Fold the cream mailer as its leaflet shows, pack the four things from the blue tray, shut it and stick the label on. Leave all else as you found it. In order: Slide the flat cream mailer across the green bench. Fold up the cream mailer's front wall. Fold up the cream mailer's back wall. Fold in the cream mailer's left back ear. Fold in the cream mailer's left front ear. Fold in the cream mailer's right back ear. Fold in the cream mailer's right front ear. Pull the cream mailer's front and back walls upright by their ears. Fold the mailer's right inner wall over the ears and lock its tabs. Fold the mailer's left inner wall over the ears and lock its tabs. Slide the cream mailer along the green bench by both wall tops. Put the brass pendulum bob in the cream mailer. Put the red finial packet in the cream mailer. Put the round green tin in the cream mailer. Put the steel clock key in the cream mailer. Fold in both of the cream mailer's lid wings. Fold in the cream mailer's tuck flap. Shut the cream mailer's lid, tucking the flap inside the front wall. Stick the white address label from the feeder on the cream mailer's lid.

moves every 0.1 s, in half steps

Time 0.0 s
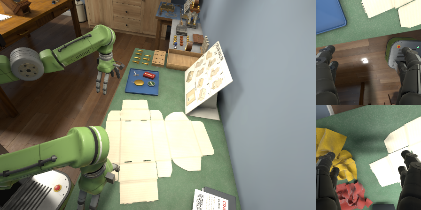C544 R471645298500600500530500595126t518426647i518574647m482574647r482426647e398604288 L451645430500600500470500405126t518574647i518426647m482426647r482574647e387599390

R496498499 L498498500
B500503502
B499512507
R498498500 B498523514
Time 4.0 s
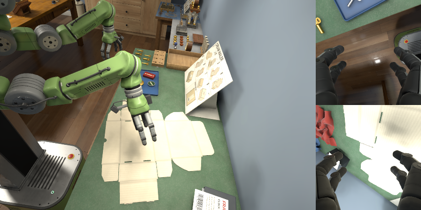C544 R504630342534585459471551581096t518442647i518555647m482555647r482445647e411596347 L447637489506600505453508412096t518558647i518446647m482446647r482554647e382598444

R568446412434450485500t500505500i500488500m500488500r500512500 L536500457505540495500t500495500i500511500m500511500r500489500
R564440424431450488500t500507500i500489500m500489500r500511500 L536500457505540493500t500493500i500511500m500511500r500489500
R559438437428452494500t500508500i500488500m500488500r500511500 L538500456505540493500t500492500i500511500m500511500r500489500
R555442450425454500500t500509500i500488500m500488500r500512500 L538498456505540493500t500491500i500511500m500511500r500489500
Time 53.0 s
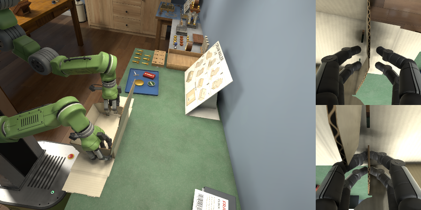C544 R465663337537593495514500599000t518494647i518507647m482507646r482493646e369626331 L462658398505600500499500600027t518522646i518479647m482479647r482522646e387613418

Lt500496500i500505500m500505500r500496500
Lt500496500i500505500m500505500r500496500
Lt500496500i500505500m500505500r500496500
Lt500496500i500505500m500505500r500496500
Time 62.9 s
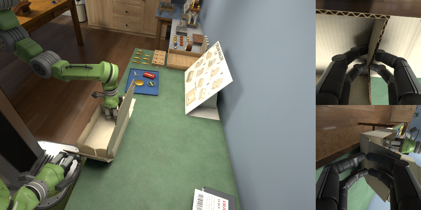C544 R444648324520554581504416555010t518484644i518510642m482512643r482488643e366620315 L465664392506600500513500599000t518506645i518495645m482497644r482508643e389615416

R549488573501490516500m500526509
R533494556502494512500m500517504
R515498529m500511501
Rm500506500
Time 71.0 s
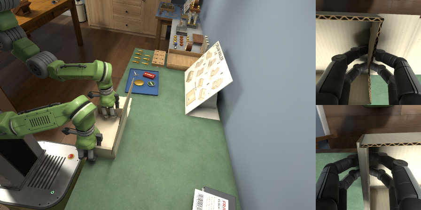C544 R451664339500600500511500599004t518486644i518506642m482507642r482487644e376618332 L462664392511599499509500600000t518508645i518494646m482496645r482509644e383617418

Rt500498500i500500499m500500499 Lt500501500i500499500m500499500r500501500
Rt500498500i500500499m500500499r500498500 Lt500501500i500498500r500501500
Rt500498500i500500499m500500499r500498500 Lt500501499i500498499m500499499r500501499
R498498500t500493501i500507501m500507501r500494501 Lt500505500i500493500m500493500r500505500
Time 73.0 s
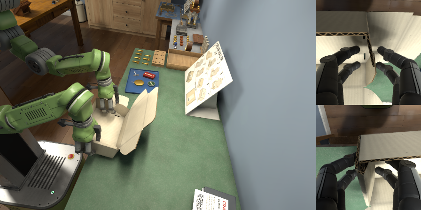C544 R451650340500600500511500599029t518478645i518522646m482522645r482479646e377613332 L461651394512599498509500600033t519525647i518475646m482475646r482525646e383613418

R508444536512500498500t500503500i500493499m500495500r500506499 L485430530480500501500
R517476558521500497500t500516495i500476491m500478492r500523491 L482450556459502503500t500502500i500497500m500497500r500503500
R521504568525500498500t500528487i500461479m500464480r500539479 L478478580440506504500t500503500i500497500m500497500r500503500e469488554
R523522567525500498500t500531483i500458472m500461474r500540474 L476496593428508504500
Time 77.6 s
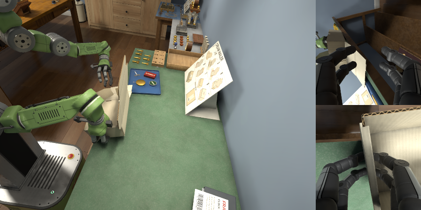C544 R458662359505598520508479598003t518488641i518507641m482511643r482492642e381614334 L438670462520545413519585548049t518533647i518468647m482467647r482533647e382613459

R482502489500504500500
R478502472500506500500 L498498498
R479500456502508498500
R478500448502508500500
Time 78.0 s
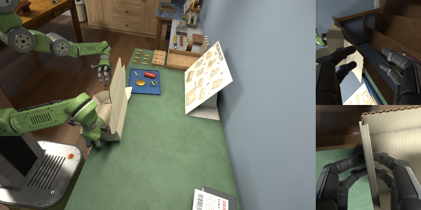C544 R454662353505598520513479597003t518488642i518507641m482511642r482492642e376615332 L438670462520545413519585548049t518533647i518468647m482467647r482533647e382613459

R477502445499508504500
R480506448498508512500i500469476r500532478
R486508453499508518500
R490508464499506520500
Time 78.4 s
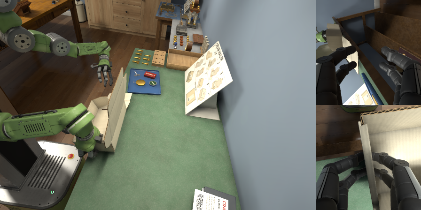C544 R450663342497598519521482596003t518488642i518507641m482511642r482492642e376614329 L438670462520545413519585548049t518533647i518468647m482467647r482533647e382613459

R494508475499504520500
R497508483499502518500
R498508489500500514500
R497510495
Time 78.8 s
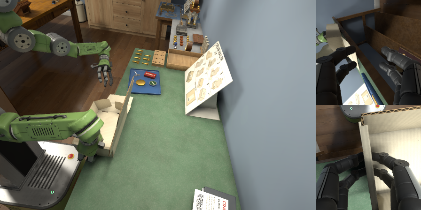C544 R450664340485597519524485596003t518489642i518507641m482511642r482492642e382610328 L438670462520545413519585548049t518533647i518468647m482467647r482533647e382613459

R496510497500500502500
hold
hold
R496512499493500505500i500468476
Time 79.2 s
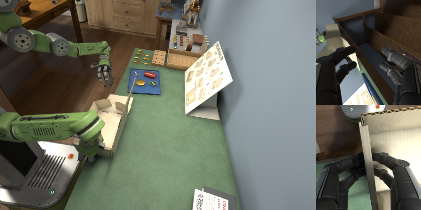C544 R450664340484597519524485596003t518489642i518507641m482511642r482492642e383610328 L438670462520545413519585548049t518533647i518468647m482467647r482533647e382613459

R498516500488500510500t500517491i500474483m500474485r500525485
R498516502490500509500t500506498i500490496m500490496r500509496
Rt500499500i500500501m500500501r500500501
R494514499t500499500i500501500m500501500r500499500
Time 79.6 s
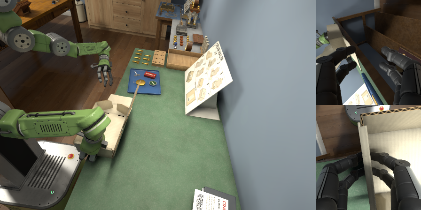C544 R451665340480597513525492597006t519487642i518509641m482511642r482490643e387608330 L438670462520545413519585548049t518533647i518468647m482467647r482533647e382613459

Rt500499500i500501500m500502500
Rt500498500i500501500m500503501r500499499
Rt500493502i500508502m500509503r500492501
Rt500487503i500516504m500515505r500484503
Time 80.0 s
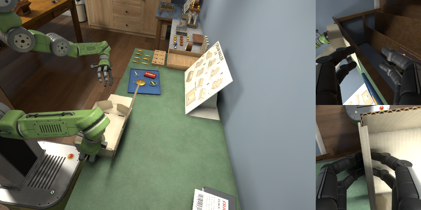C544 R450665340480597513525492597016t519482643i518514642m482513641r482487642e386609330 L438670462520545413519585548049t518533647i518468647m482467647r482533647e382613459

Rt500489503i500516504m500520506r500480504
Ri500510503m500522507r500478505
R494512499500498500500t500498501m500522506r500479504 L503494492t500499500i500501500m500501500r500499500
R492510499493494491500t500499501i500502501m500520505r500480504 L520470465505506505500
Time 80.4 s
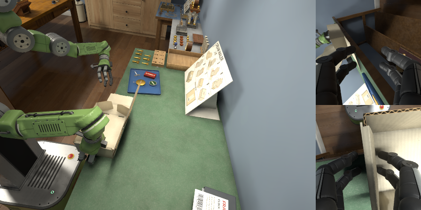C544 R451664340483598512523492597038t519473646i518527646m482527646r482474645e385609330 L438669461520545413519585549048t518532647i518468647m482467647r482532647e382613459

R490508498485490479500m500517504r500482503 L537444435512512510500t500497500i500502500m500503500r500497500
R490506498484488475500r500486503 L544432418516514511500t500496499i500505499m500505499r500495499
R490498498486488477500 L543430412516512511500t500490498i500515497m500514497r500486497
R492468501490492486500m500506501r500507500 L540434409519510509500t500497500i500503500m500503500r500497500
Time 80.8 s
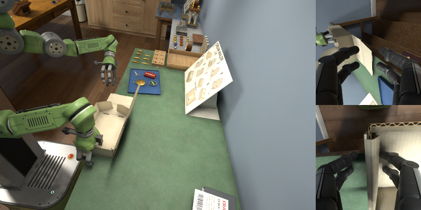C544 R450664339499600501515499599040t519472646i518529647m482540649r482459648e376615331 L448655444508558419517580558032t518525646i518477645m482476645r482524645e383608449

R496434501495496495500m500501500r500512499 L534440406525506508500t500492498i500511497m500512497r500489497
R498416500m500491499r500511499 L531446402531504507500t500500501i500499501m500499501r500501501
R500416502t500512497i500482495m500483495r500514496 L526450397535502506500t500496499i500507499m500506499r500494499
R503430519508500499500t500526491i500464485m500464487r500531488 L515460389544500501500t500486495i500521492m500520493r500480493
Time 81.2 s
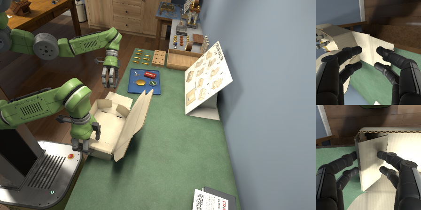C544 R450646340501600500514499599024t519478645i518519644m482527646r482476645e376607332 L454645423502577436515563577023t518521645i518482645m482481645r482519645e381605437

R508448538516500499500t500534483i500454473m500455477r500542477 L503470385553498499500t500498501i500501501m500502501r500499501
R513470557523500498500t500524488i500469482m500466483r500533482 L491478383560496492500t500501502i500497503m500498503r500502503
R517494568527498496500t500489507i500518510m500514509r500485510 L477486387559496486500t500502504i500493505m500494505r500506505e459502455
R515530557521500497500t500490506i500515509m500513509r500487509e506508503 L448496402545494475500t500498500i500502500m500502500r500498500e427516474
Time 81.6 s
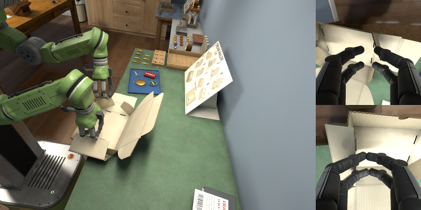C544 R454643353502599517514483598003t519488644i518507642m482511642r482491642e379603333 L451641399511596475515523596017t518517647i518484646m482484647r482516646e374606426

R512558538512500498500t500492504i500513507m500511507r500488507e500502502 L422504420530494467500t500490496i500516494m500516494r500485494e398536501
R506574523t500499502i500505503m500502503r500497503 L403514435517494462500t500498500i500500501m500501500r500499500
R505578517t500481503i500501501m500500501 L403520449508496463500t500497499i500503499m500504499r500496499
R505570509t500464500m500497500 L431534464503500472500t500503502i500492503m500492503r500507503
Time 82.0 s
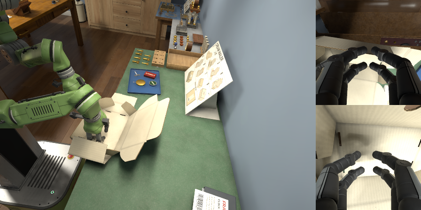C544 R455658358502598520514480597028t519472649i518516646m482517647r482484647e379606334 L432645386538592488515507599006t518512645i518490645m482491645r482510644e350613431

R504558503t500474499i500499500r500501500 L464548476500500486500
R502548500t500494498 L485558481m500495502
R498542500t500510499 L492556485t500501501
R496542499t499512500 L495540491
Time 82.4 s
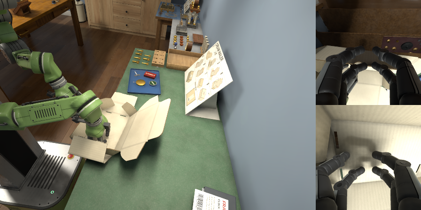C544 R456663357503598518514482597041t519458645i518515646m482515647r482484647e379609334 L428653382543589487515507599013t518515647i518485646m482492642r482515646e345616437

Rt499513501e492538497 Lm500493504e500522500
Rt500513501e490536496 L510522502m500490506e505520495
R501538508 Lm500488507
Rt500512501 Lm500486508
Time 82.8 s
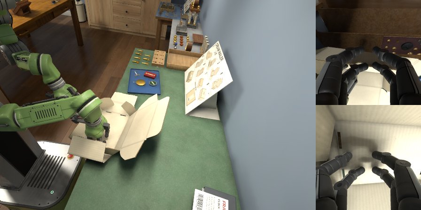C544 R456663357503599516514484598038t518461645i518515646m482515647r482484647e380611334 L428654382543589487515507599014t518515647i518485646m482493641r482516646e345619437

Rt500512501 Lm500484509r500498501
Lm500482509
Lm500480509
Lm500478509r500498500
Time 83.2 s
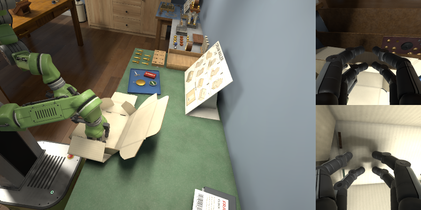C544 R456663357503599515514484598037t518462646i518515646m482515647r482485647e380611334 L428654382543589487515507599014t518515647i518485646m482493643r482516647e345619437

L510510504m500477509
L505488505m500475510r500498499
Rt500509499i500488495m500488495r500512495 L511462510m500474509
Rt500522495i500472485m500471485r500529485 L528436517501502508500m500488503r500500499
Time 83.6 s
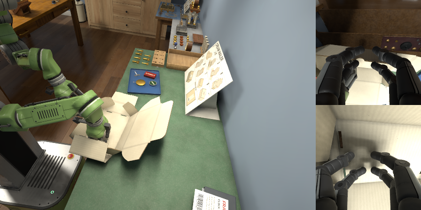C544 R457664357502599516514484598024t519468644i518508644m482508644r482491644e381612334 L429648384541590487515507599014t518515647i518485647m482469652r482514646e345618437

Rt500532489i500460472m500460472r500540472 L552432519497506518500m500510496r500501500
Rt500532488i500468475m500464472r500536472 L581458516495512532500m500515495
Rt500521493i500481486m500465473 L601478513494514537500m500512496
L607484514493514539500
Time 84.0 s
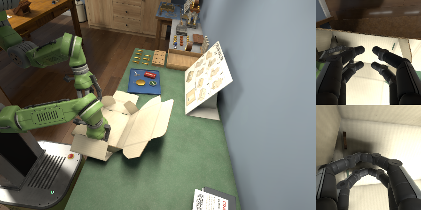C544 R456666357503598519513481597000t519484640i518493636m482504642r482495642e380613334 L446640386518596481521515597014t518515647i518485647m482483647r482514646e364611424

Rt500515495i500485490m500471479r500530479 L591488513492512533500r500501500
Rt500491506i500523510m500512504r500489504 L549492508495508517500
Rt500496506i500523510m500513504r500488504
Rt500493505i500517508m500508503r500493503
